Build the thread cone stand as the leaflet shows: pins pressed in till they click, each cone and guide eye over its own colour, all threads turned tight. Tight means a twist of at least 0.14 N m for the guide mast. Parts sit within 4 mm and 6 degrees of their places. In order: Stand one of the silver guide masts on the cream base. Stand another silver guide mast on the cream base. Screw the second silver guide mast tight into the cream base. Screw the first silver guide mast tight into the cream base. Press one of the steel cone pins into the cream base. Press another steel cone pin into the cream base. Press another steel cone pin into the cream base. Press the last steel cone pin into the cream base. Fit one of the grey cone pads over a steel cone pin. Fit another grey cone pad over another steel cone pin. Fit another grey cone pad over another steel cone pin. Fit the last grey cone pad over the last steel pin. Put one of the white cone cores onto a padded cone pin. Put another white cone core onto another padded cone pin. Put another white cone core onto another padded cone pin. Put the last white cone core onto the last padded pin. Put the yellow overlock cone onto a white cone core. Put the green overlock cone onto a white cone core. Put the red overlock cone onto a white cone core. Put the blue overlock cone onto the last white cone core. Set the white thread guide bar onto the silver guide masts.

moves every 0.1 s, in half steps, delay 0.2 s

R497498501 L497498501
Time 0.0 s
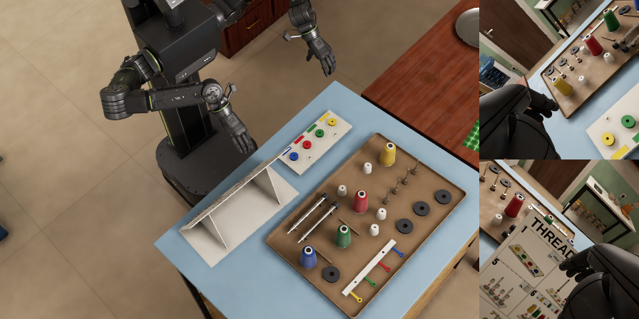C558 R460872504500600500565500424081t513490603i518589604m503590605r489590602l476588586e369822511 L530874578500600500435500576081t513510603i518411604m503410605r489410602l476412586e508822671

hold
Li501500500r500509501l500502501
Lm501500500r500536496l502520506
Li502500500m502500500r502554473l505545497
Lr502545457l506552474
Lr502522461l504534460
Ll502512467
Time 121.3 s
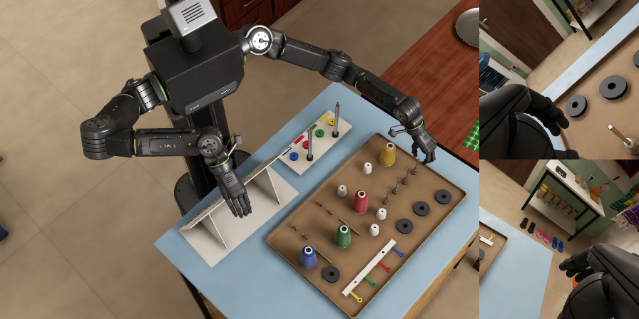C558 R462838430500600500550500413081t513490603i518589604m503590605r489590602l476588586e374787454 L611913500500600500431500572025t513479605i520442606m505442605r492466555l482467550e543865570

L498580512
L497590503
L498586499
L496570499
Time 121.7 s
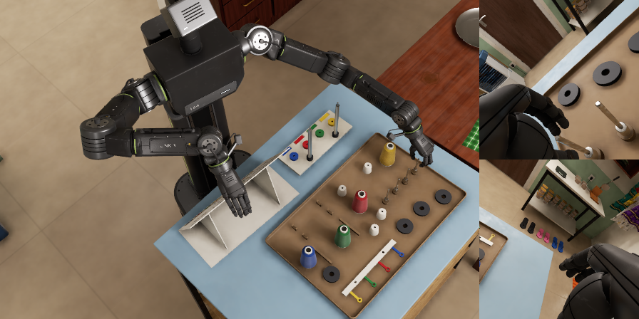C558 R462837430500600500550500413081t513490603i518589604m503590605r489590602l476588586e374787454 L612925502499600499431500572025t513479605i520442606m505442605r492466555l482467550e541868568

L497550501
L497528503
hold
hold
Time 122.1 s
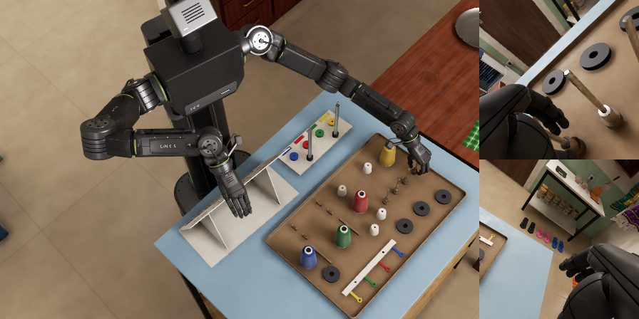C558 R462838430500600500550500413081t513490603i518589604m503590605r489590602l476588586e374787454 L612936502500600500431500572025t513479605i520442606m505442605r492466555l482467550e539870562

hold
Lt500495500i500504500m500503500
Lt500493500i500506500m500505500
Li500506500m500505500
Lt500494500i500506500m500505500
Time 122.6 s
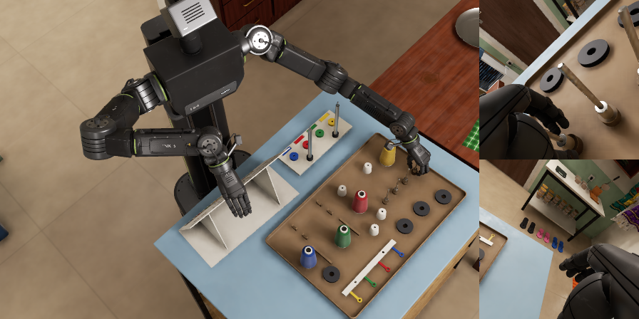C558 R462838430500600500550500413081t513490603i518589604m503590605r489590602l476588586e374787454 L612936502500600500431500572021t513477605i520443606m505443605r492466555l482467550e539870562

Li500506500m500505500
Lt500500499i500506500m500505500
Li500507500m500505500
Li500507499m500500499
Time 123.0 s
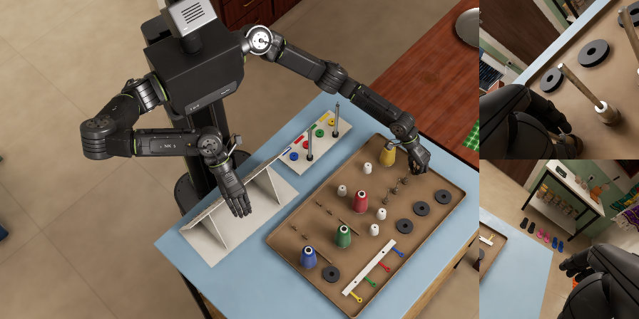C558 R462838430500600500550500413081t513490603i518589604m503590605r489590602l476588586e374787454 L611936502500600500431500572010t513472605i520451606m505449606r492466555l482467550e539870562

Lt501490498i500503498m500502498
Lt501484496i499503498m500504498r500500498l500500498
L497492501m500505498l501500498
L497468501t501488496i499503498r500500497
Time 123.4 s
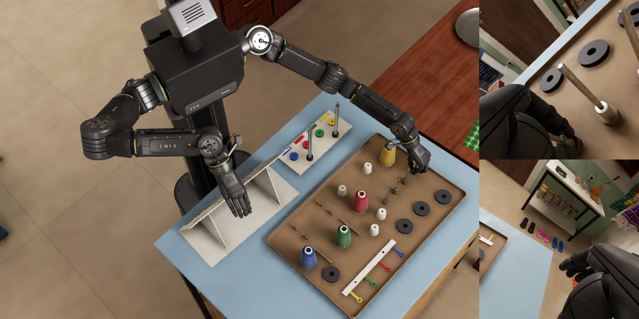C558 R462838430500600500550500413081t513490603i518589604m503590605r489590602l476588586e374787454 L612936502500600500431500572007t513472604i520455606m505450605r492466555l482467550e539870562

L497440501i499504498m499506497l501499498
L491406507500504500500t501487496i499505498m499507497r500500498
L479388518500508500500t501486496i498506498m499508497r500500498l500500498
L455396541500514500500t501485495r500500498l500500498
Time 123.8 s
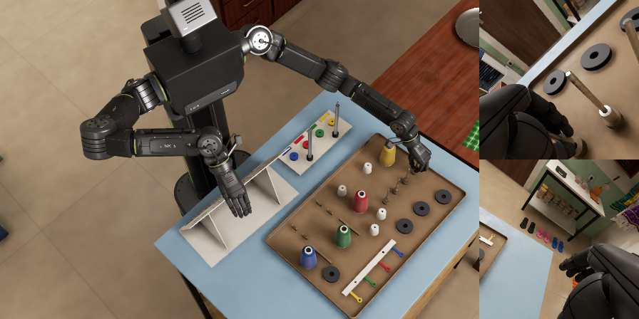C558 R462838430500600500550500413081t513490603i518589604m503590605r489590602l476588586e374787454 L612930502500600500431500572006t513470604i520454605m505450605r492466552l483467547e540869567

L432414563500520500500m500508496r500500498
L412434578499524502500r500500498l500500498
L403444586499526502500r500500498l500499498
L397450584501528503500e486422631
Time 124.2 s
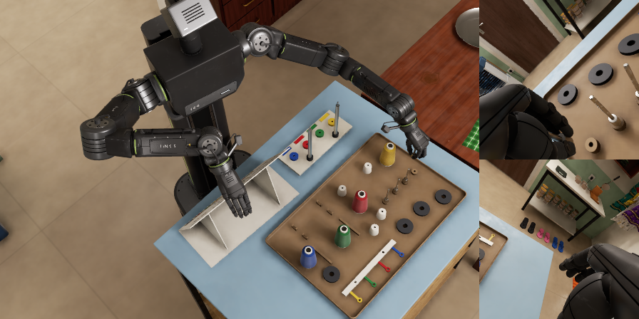C558 R462838430500600500550500413081t513490603i518589604m503590605r489590602l476588586e374787454 L606915508501600500435501576005t513470605i520454605m505450605r492466550l482467545e542866582

L394452581501532504500e468446616
L394454581501532504500r499499499l500499499e448482600
L397454584501532503500e430514592
L401452590501532503500
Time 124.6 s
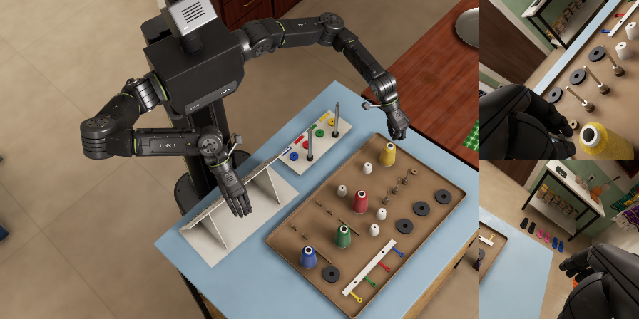C558 R462837430500600500550500413081t513490603i518589604m503590605r489590602l476588586e374787454 L589906522501600499448502586005t513470605i520454605m505450605r492466548l482466543e539854606

L402452592502532501500
L402452592502530501500t500486494m500509496r500499499
L401454590502530501500
L401454590503530503500
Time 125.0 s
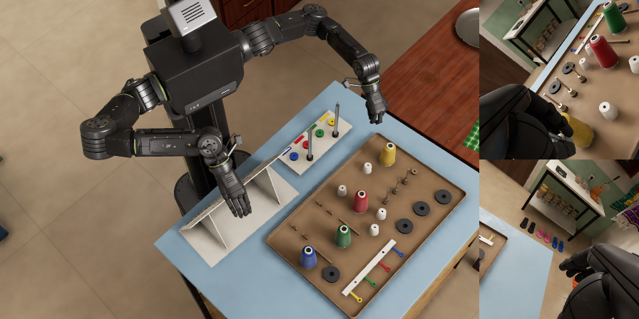C558 R462837430500600500550500413081t513490603i518589604m503590605r489590602l476588586e374787454 L570897538501600498467502595005t513470605i520454605m505450605r491465547l482465543e521860625

L402456588503528503500
L403474586503526503500
L409500580501524503500e398500541
L436550558501518503500
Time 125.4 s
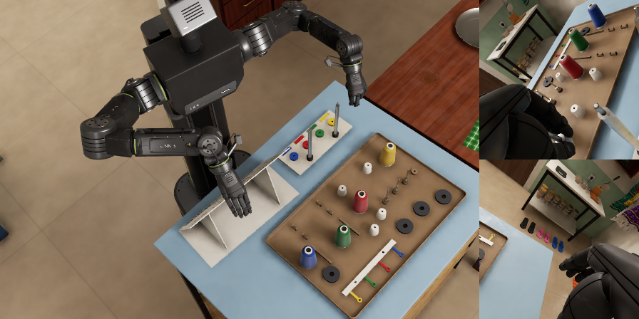C558 R462838430500600500550500413081t513490603i518589604m503590605r489590602l476588586e374787454 L553889553501600499484501599005t513470604i520454605m505450605r491465547l482465542e503862634

L465592532501512503500
L487622512
L495632502
L497630501500502500500
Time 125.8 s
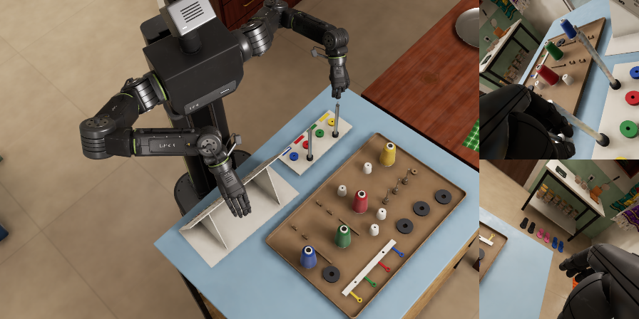C558 R462837430500600500550500413081t513490603i518589604m503590605r489590602l476588586e374787454 L543899562500600499494501600005t513470604i520454605m505450605r491465547l482465542e491864636

L495622502
L495600502
L496576501501500498500
L497544501
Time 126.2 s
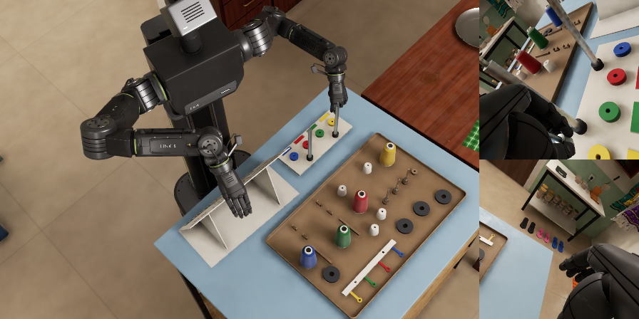C558 R462838430500600500550500413081t513490603i518589604m503590605r489590602l476588586e374787454 L543922562499600499495501600005t513470604i520455605m505450605r491465547l482465542e489871633

hold
L499504502
hold
hold
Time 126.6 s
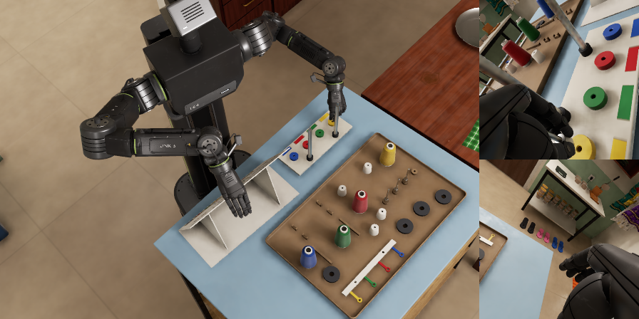C558 R462838430500600500550500413081t513490603i518589604m503590605r489590602l476588586e374787454 L543930562500600499495500600005t513470604i520455605m505450605r491465547l482465542e488873631

L497502501
L495506502
L495506502503500499500
L497506503
L497508501
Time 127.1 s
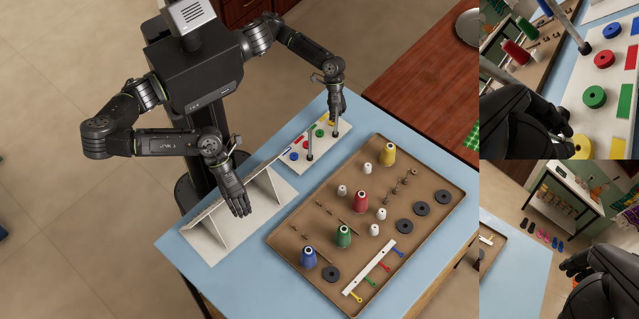C558 R462838430500600500550500413081t513490603i518589604m503590605r489590602l476588586e374787454 L543930562500600500495500600005t513470604i520455605m505450605r491465547l482465542e488873631

L499510502
L499512502
L499514502
Lt500488496i499504498r500499500
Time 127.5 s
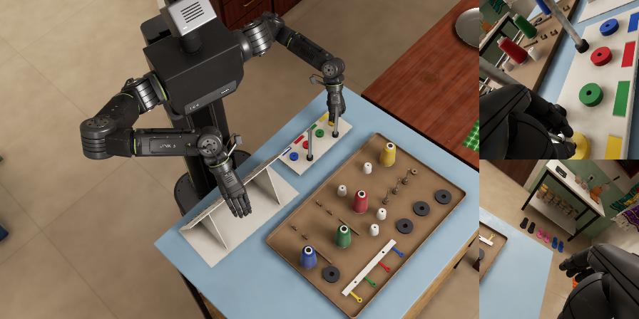C558 R462838430500600500550500413081t513490603i518589604m503590605r489590602l476588586e374787454 L543932562500600501495499600005t513470604i520455605m505451605r491465547l482465542e488873631

Lt500486496
Lt500485495
hold
Lm499509496
hold
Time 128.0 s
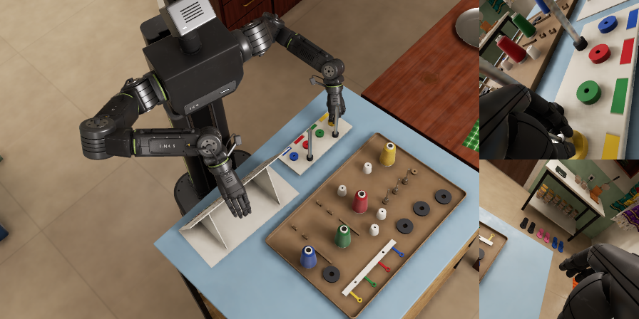C558 R462838430500600500550500413081t513490603i518589604m503590605r489590602l476588586e374787454 L543933562500600501495499600005t513470604i520455605m505451605r492464547l482465542e488874631

L500510500
L500518500
L500522500
L499524502
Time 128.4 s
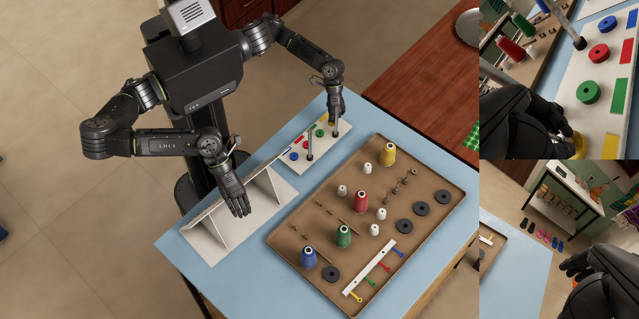C558 R462837430500600500550500413081t513490603i518589604m503590605r489590602l476588586e374787454 L542934562500600501495499600005t513470604i520455605m505451604r492464547l482465542e488874631

hold
Lt501484494i499506498m500506498
L499508502
L499500502
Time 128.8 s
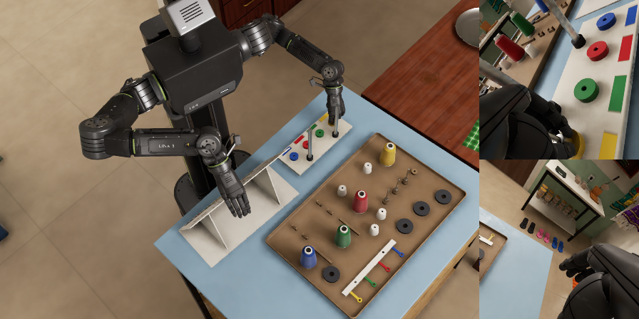C558 R462838430500600500550500413081t513490603i518589604m503590605r489590602l476588586e374787454 L542935562500600501495499600005t513471604i520455604m504451604r492464547l482465542e488874630

L499496502
L499492502
hold
L500494500498500499500t501487496i498505498
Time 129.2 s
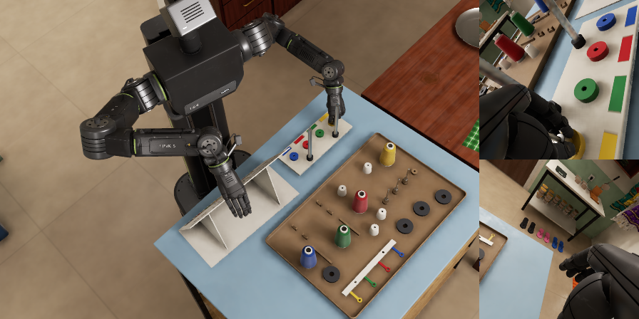C558 R462838430500600500550500413081t513490603i518589604m503590605r489590602l476588586e374787454 L542934562500600501495499600005t513470604i520455605m504451605r492464547l482465542e488874631

Lt501486495m500508497
Lt501485495i498506498
hold
L497498501
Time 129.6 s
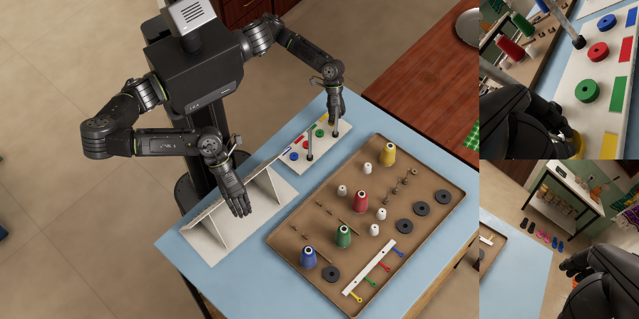C558 R462837430500600500550500413081t513490603i518589604m503590605r489590602l476588586e374787454 L543934562500600500495500600005t513470605i519455605m504451605r492464547l482465542e488874631

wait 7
Lt500486495
Lt500493498i500503499m500504498
L500496500t500501500i500499500m500499500
hold
L500496500t500501500i500498500m500498500
Lt500502500i500498500m500498500
Lt500503500i500497500m500497500
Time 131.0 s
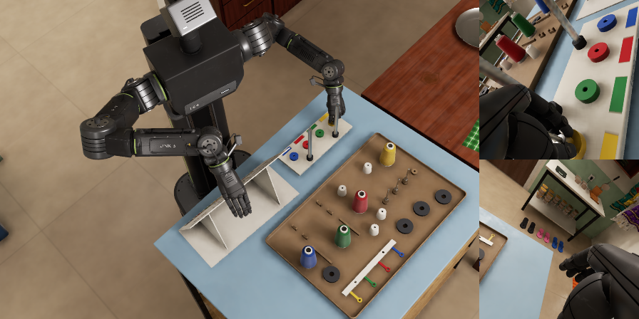C558 R462838430500600500550500413081t513490603i518589604m503590605r489590602l476588586e374787454 L543934562500600500495500600009t513472605i520453605m504449606r492464547l482465542e488874631

Lt500509500i501488500m500492500r500500501l500501501
Lt500506500i500489500m500494500r500502505l500502504
Li500492500m501496500r500501504l500501503
L497498501i499498500r500503504l501501505
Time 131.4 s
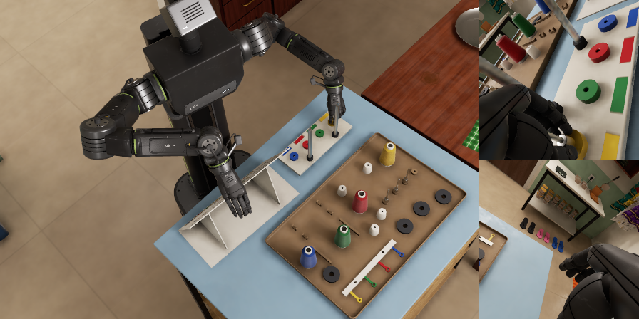C558 R462838430500600500550500413081t513490603i518589604m503590605r489590602l476588586e374787454 L543934562500600500495500600020t513478605i520446606m504444606r492464547l482465543e488874631

Lr500502503
Ll501501503
Lr500500502
Ll500500501
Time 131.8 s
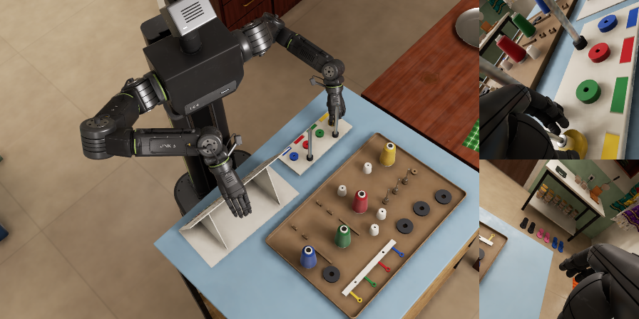C558 R462838430500600500550500413081t513490603i518589604m503590605r489590602l476588586e374787454 L543934562500600500495500600026t513480605i520442605m505442606r492467552l482467548e488874631

L497482501l500500501
L497458501r500499501
L499424502
L499398502r500499501
L499378502500498500500
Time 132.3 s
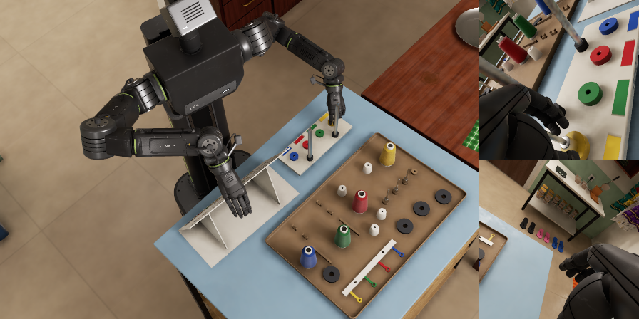C558 R462838430500600500550500413081t513490603i518589604m503590605r489590602l476588586e374787454 L543930562500600500495500600026t513480605i519442605m505442606r492467555l482467550e488872632

L499372504500496500500
L507372505499492502500
L519376505499490502500
L543398486499486502500
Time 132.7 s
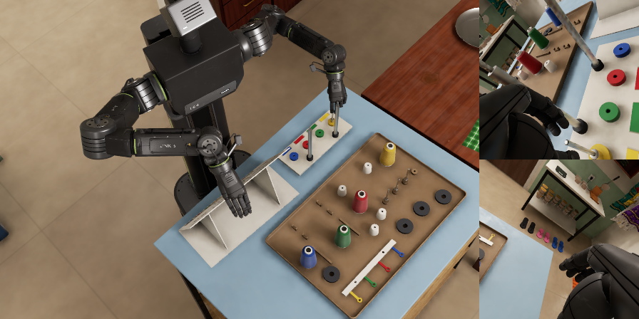C558 R462838430500600500550500413081t513490603i518589604m503590605r489590602l476588586e374787454 L543909563501600500493500600026t513480605i519442605m505442606r492466555l482467550e490865636

L568428459500486500500
L588458434500484500500
L597480420500484500500
L599492417500482500500
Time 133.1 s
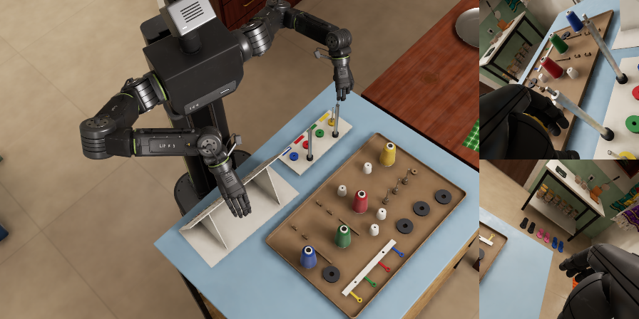C558 R462837430500600500550500413081t513490603i518589604m503590605r489590602l476588586e374787454 L551893559500600500485500599026t513480605i519442605m505442606r492466555l482467550e503862634

L597498414499482497500
L595504415499482497500e604460438
L593514415499484497500
L583534424499484497500
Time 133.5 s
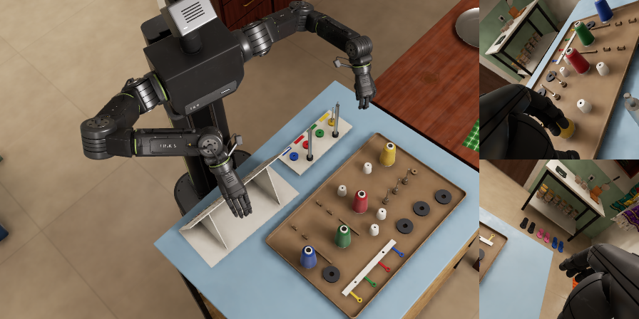C558 R462838430500600500550500413081t513490603i518589604m503590605r489590602l476588586e374787454 L567892546498600501477499597026t513480605i519442605m505442606r492466555l482467550e518859627

L569558440499486496500
L546572461499488496500
L524568481
L508550495499494497500
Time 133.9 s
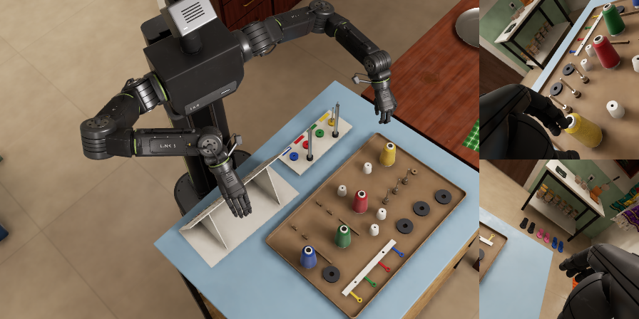C558 R462838430500600500550500413081t513490603i518589604m503590605r489590602l476588586e374787454 L583899532498600501467499595026t513480605i519442605m505442606r492466555l482467550e536850614

hold
hold
L497502501
hold
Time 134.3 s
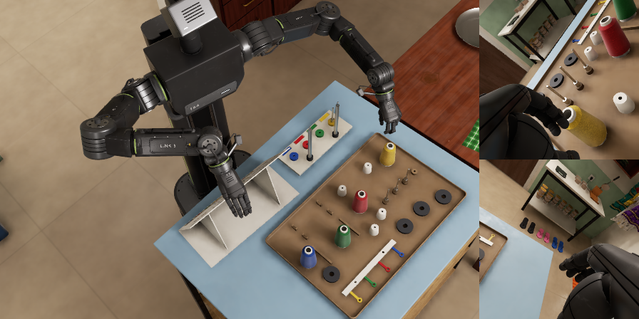C558 R462837430500600500550500413081t513490603i518589604m503590605r489590602l476588586e374787454 L585907530499600501464499593026t513480605i519442605m505442606r492466555l482467550e537850612

hold
B501495500
B504483500
B507468500
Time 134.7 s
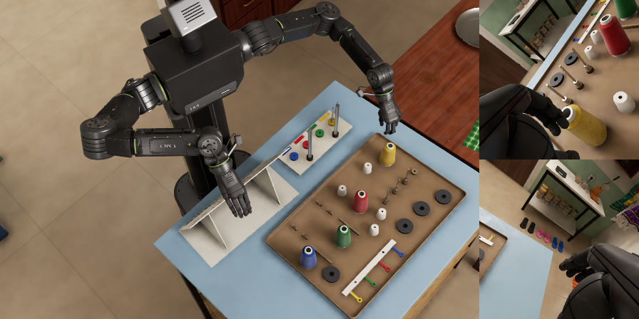C558 R462838430500600500550500413081t513490603i518589604m503590605r489590602l476588586e374787453 L585907530500600501464499593026t513480605i519442605m505442606r492466555l482467550e536850612

B510456500
B512448500
B512447499
B511452499
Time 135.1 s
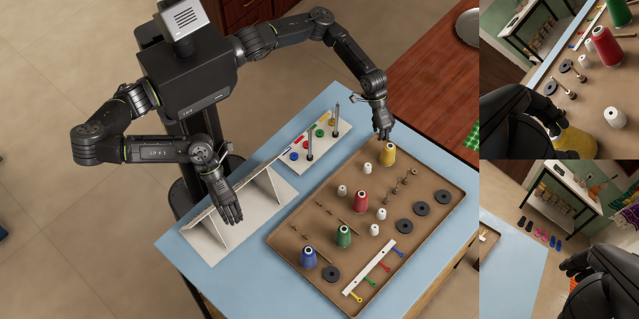C558 R451838419500600500550500413081t513490603i518589604m503590605r489590602l476588586e360788441 L574907520500600500464499593026t513480605i519442605m505442606r492466555l482467550e523850600

L504502508498500499500 B509462500
L505502508 B505475501
hold
hold
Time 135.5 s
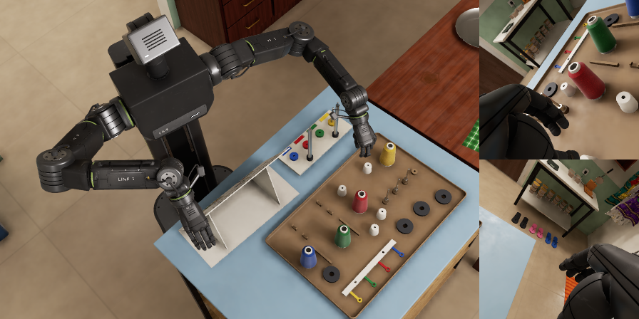C558 R435838405500600501550500413081t513490603i518589604m503590605r489590602l476588586e348787430 L559907506500600501464500593026t513480605i519442605m505442606r492466555l482467550e510850588

hold
hold
hold
hold
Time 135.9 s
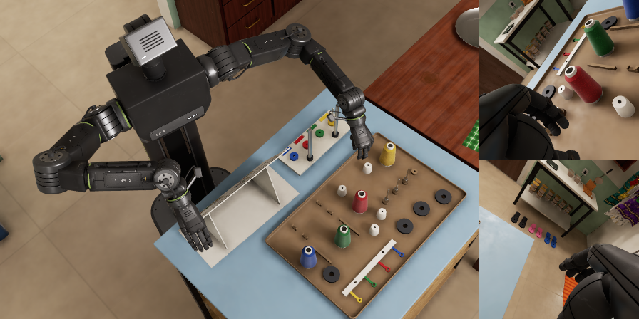C558 R436837406500600500550500413081t513490603i518589604m503590605r489590602l476588586e347787430 L559907506500600500464500593026t513480605i519442605m505442606r492466555l482467550e510850588

hold
hold
hold
hold
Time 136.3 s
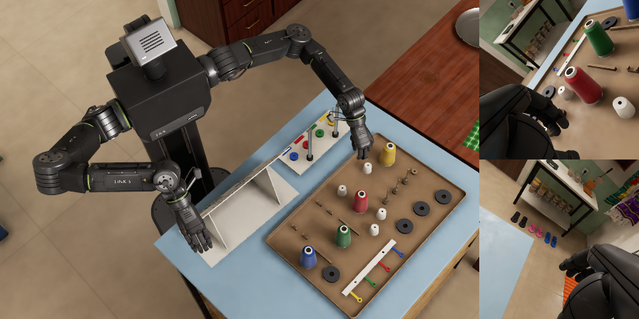C558 R435838405500600500550500413081t513490603i518589604m503590605r489590602l476588586e347787430 L558907506500600500464500593026t513480605i519442605m505442606r492466555l482467550e510850588

hold
hold
L512484496500494500500
L531472490500488500500
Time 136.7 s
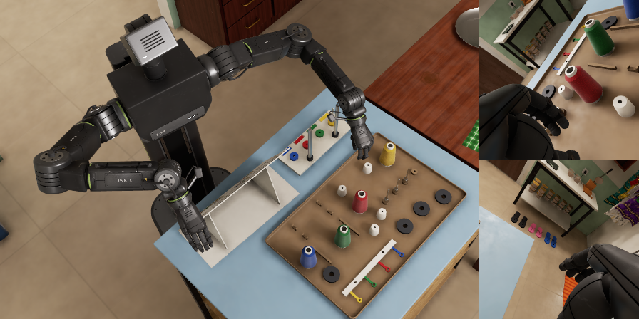C558 R436838406500600500550500413081t513490603i518589604m503590605r489590602l476588586e347787430 L559907506500600500464500593026t513480605i519442605m505442606r492466555l482467550e510850588

L559470479500478500500
L582474473500468500500
L596480471501460498500
L599480472499458497500
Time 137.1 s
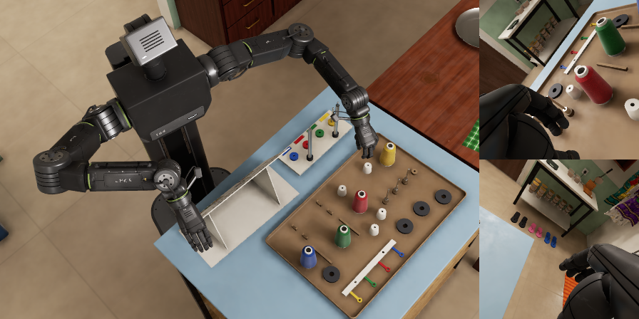C558 R436837406500600500550500413081t513490603i518589604m503590605r489590602l476588586e347787430 L565904503499600500457500590026t513480605i519442605m505442606r492466555l482467550e515845583

L596482471499458497500
L593484468499458497500
L591484465501460498500
L587484466501462498500
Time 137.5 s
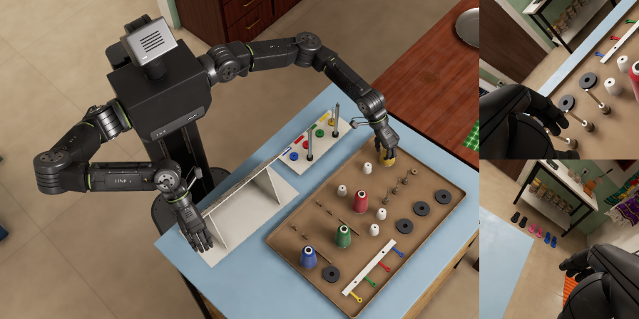C558 R436838406500600500550500413081t513490603i518589604m503590605r489590602l476588586e347787430 L583901499499600500436500577026t513480605i519442605m505442606r492466555l482467550e519852570

L573486469501470496500
L555490478501478496500
L533492486
hold
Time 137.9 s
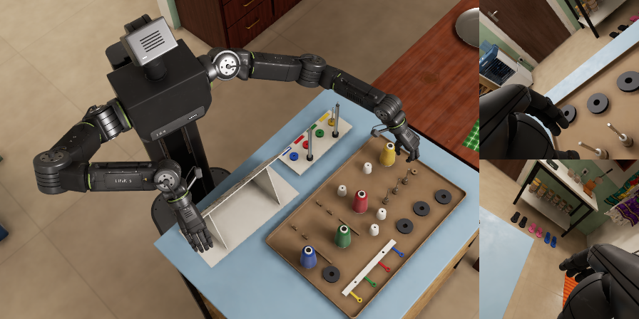C558 R436838406500600500550500413081t513490603i518589604m503590605r489590602l476588586e347787430 L598899493499600500421499562026t513480605i519442605m505442606r492466555l482467550e521855552

hold
hold
hold
hold
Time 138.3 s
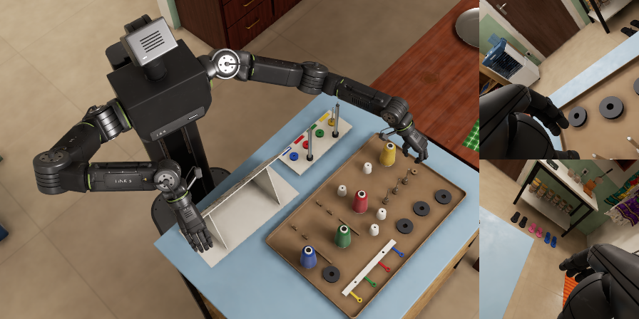C558 R436837406500600500550500413081t513490603i518589604m503590605r489590602l476588586e347787430 L601898492500600500419500559026t513480605i519442605m505442606r492466555l482467550e521854549

hold
L496498501
hold
L496496501
L496496501
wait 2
R497500501
R497510501e503512499 L497508501e499512496
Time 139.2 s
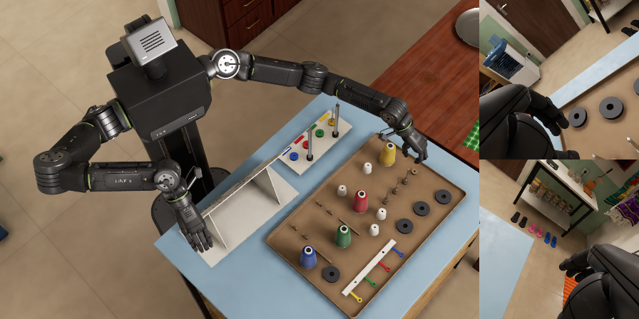C558 R436838406500600500550500413081t513490603i518589604m503590605r489590602l476588586e347787430 L601898492500600500419500559026t513480605i519442605m505442606r492466555l482467550e521854549

R497526501e503528499 L497524501e499528496
R497544501e503544499 L496542501e499544496
R497552501e503552499 L496552501e499552496
R496554501e503554499 L496552501e499554496
R496544501e502550501 L497542501e501548496
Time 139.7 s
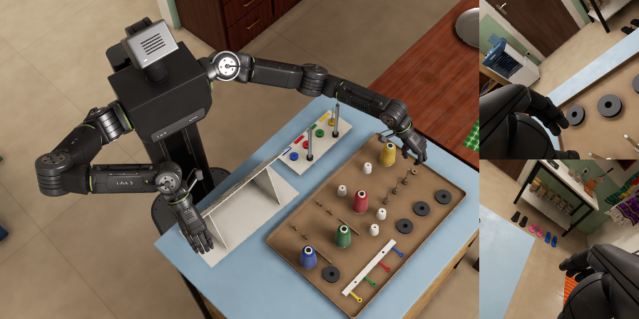C558 R436843406500600500550500413081t513490603i518589604m503590605r489590602l476588586e348793430 L601904492500600500419500559026t513480605i519442605m505442606r492466555l482467550e521861549

R496526501e502534501 L497524501e501532496
hold
hold
hold
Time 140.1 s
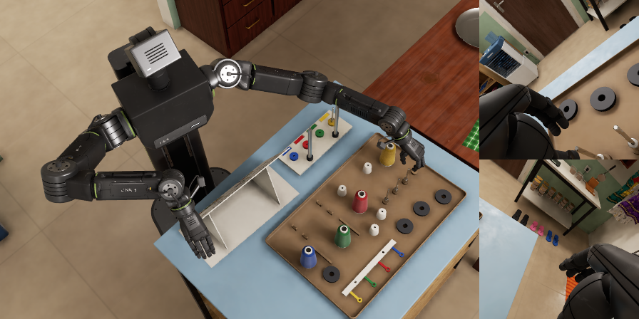C558 R436850406500600500550500413081t513490603i518589604m503590605r489590602l476588586e347800430 L601911492500600500419500559026t513480605i519442605m505442606r492466555l482467550e521867549

hold
L499518504500498500500
R497500501 L502540505
L501568504
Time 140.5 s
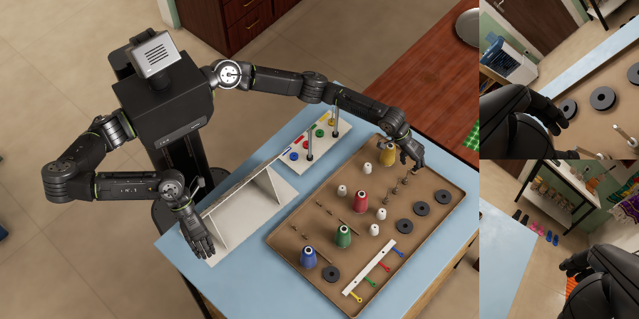C558 R436850406500600500550500413081t513490603i518589604m503590605r489590602l476588586e347800430 L601911492500600500419500559026t513480605i519442605m505442606r492466555l482467550e521867549

L499584504
L497592501
L497586501
L497570501
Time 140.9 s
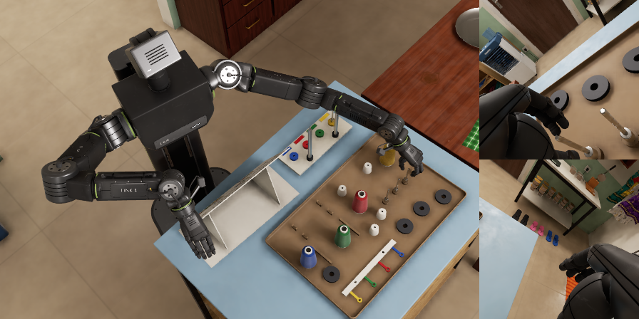C558 R436850406500600500550500413081t513490603i518589604m503590605r489590602l476588586e347800430 L602925493500600500419500558026t513480605i519442605m505442606r492466555l482467550e519871544

L495552502
L496528501
L496512501
hold
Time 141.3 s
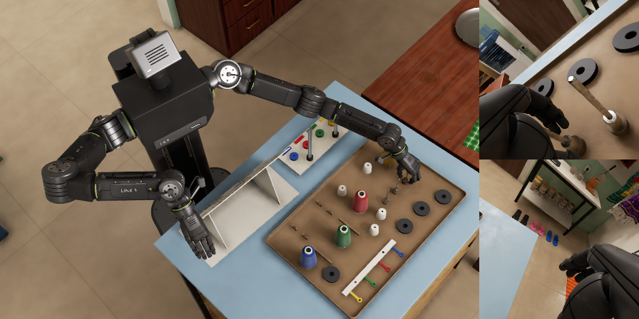C558 R436850406500600500550500413081t513490603i518589604m503590605r489590602l476588586e347800430 L601936493500600500419500558026t513480605i519442605m505442606r492466555l482467550e518873538

hold
hold
Lt500496500i500503500m500504500
Lt500494500i500505500m500506500
Lt500494500i501506500
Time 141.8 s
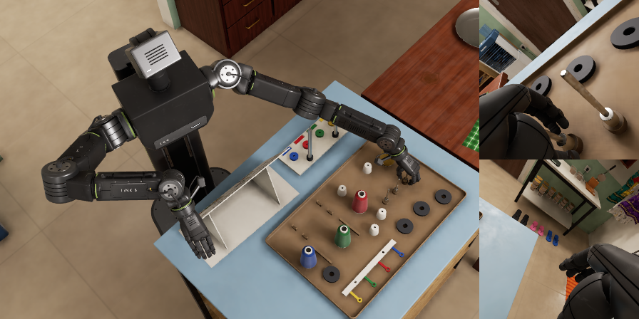C558 R436850406500600500550500413081t513490603i518589604m503590605r489590602l476588586e347800430 L602936493500600500419500558024t513479605i519442605m505442606r492466555l482467550e518873537

Lt500494500i500506500m500506500
Lt499494500i500506500m500506500
Lt499494500i500506500m500506500
Lt500499499i500506499m500501499
